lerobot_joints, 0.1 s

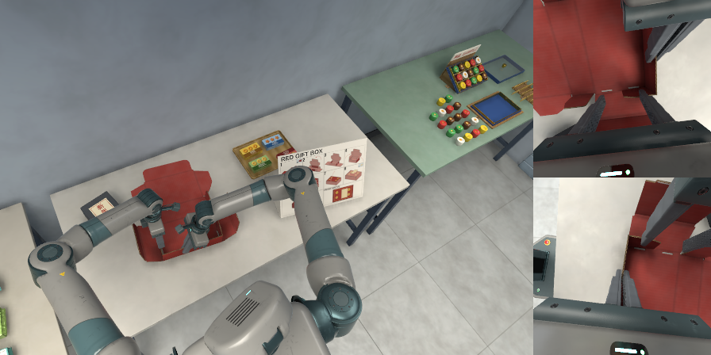R joints 80 21 -111 98 80 -48 -10, 554 26 59, 0 34 -94, 100 -1 0, 5. L joints 80 24 -102 87 82 -74 -25, 635 108 84, -1 0 -100, -100 0 1, 79. Torso joints 787. Base. Camera -24 122 1438, 47 -32 -83, -40 -91 12
{"right_j1.pos": 80.2, "right_j2.pos": 20.6, "right_j3.pos": -111.1, "right_j4.pos": 97.9, "right_j5.pos": 80.0, "right_j6.pos": -47.7, "right_j7.pos": -9.8, "right_grip.pos": 4, "left_j1.pos": 80.1, "left_j2.pos": 24.0, "left_j3.pos": -102.2, "left_j4.pos": 86.6, "left_j5.pos": 81.8, "left_j6.pos": -73.8, "left_j7.pos": -25.2, "left_grip.pos": 62, "t1.pos": 786.5, "forward.pos": 0.0, "left.pos": 0.0, "turn_left.pos": 0.0}

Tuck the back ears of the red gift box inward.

{"right_j1.pos": 80.2, "right_j2.pos": 20.3, "right_j3.pos": -110.8, "right_j4.pos": 97.2, "right_j5.pos": 80.1, "right_j6.pos": -47.8, "right_j7.pos": -9.4, "right_grip.pos": 0, "left_j1.pos": 79.6, "left_j2.pos": 24.2, "left_j3.pos": -102.6, "left_j4.pos": 87.3, "left_j5.pos": 80.6, "left_j6.pos": -72.9, "left_j7.pos": -24.3, "left_grip.pos": 62, "t1.pos": 786.1, "forward.pos": -0.1, "left.pos": 0.0, "turn_left.pos": 0.0}
